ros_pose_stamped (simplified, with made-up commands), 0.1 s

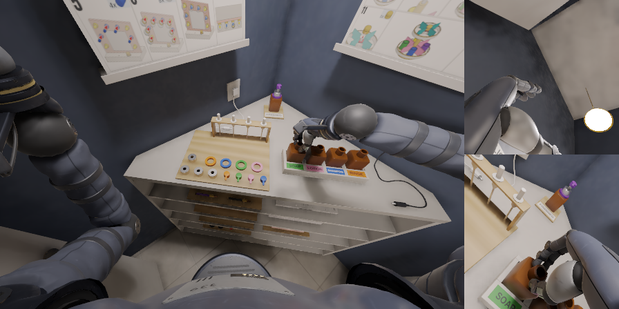R 485 -254 984, 3 -1 -100, 100 2 3, 17, tips 16 29 124, 24 61 126, 6 61 126, -10 42 56, -22 41 51. L 344 219 1435, 32 -63 70, 20 -68 -71, 96, tips 15 12 123, 21 -106 124, 4 -106 125, -13 -107 122, -28 -104 102. Camera 126 -4 1394, 62 -3 -78, -4 -100 0
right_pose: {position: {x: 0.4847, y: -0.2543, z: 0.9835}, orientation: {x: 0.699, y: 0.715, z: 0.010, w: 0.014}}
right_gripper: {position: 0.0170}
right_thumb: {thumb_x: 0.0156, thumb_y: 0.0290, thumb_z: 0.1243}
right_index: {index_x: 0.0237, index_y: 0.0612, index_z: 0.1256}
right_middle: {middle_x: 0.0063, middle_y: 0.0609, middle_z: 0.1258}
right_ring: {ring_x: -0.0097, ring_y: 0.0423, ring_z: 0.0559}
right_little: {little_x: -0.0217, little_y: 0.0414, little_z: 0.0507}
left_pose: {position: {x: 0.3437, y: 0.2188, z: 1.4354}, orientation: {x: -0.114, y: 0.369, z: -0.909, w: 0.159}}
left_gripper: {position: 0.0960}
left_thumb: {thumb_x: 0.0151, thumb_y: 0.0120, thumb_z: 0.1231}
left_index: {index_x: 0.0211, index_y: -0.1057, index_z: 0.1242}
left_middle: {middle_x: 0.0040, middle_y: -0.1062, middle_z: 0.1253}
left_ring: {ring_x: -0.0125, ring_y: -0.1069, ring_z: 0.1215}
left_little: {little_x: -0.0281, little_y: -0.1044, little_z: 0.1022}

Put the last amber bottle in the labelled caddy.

right_pose: {position: {x: 0.4849, y: -0.2543, z: 0.9797}, orientation: {x: 0.699, y: 0.715, z: 0.010, w: 0.014}}
right_gripper: {position: 0.0021}
right_thumb: {thumb_x: 0.0158, thumb_y: 0.0437, thumb_z: 0.1200}
right_index: {index_x: 0.0225, index_y: 0.0544, index_z: 0.1236}
right_middle: {middle_x: 0.0060, middle_y: 0.0530, middle_z: 0.1227}
right_ring: {ring_x: -0.0099, ring_y: 0.0420, ring_z: 0.0559}
right_little: {little_x: -0.0210, little_y: 0.0406, little_z: 0.0514}
left_pose: {position: {x: 0.3438, y: 0.2189, z: 1.4353}, orientation: {x: -0.114, y: 0.369, z: -0.909, w: 0.159}}
